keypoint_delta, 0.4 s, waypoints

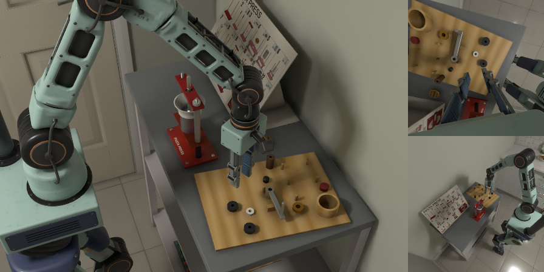R 78 971 836, -1 100 1, -66 0 -75, 36. Base. Camera 1089, -1 71 71, 100 1 0

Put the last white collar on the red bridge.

R525557463501501499504500496 B500500500
